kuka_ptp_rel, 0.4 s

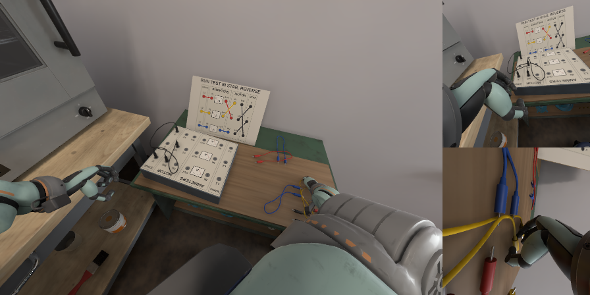R joints -36 12 39 116 21 -49 -4, 123 -624 13, -23 -61 -76, 94 -35 0, 12, tips 13 22 91, 14 57 91, 5 37 62. L joints 46 42 -29 126 85 -91 79, 430 48 224, -20 -43 -88, -91 42 0, 11, tips 14 -22 90, 14 -57 92, 6 -36 62. Torso joints 218. Base. Head -36 41. Camera 139 -48 614, 50 -44 -75, -57 -81 9

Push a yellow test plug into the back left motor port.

R: GRIP(4.6)
R: SET_thumb({thumb_x 0.6, thumb_y 5.1, thumb_z -0.3})
R: SET_index({index_x -0.1, index_y -4.5, index_z -0.2})
L: PTP_REL {A1 0.00, A2 0.02, A3 0.01, A4 0.06, A5 0.00, A6 -0.01, A7 0.04}
L: GRIP(11.3)
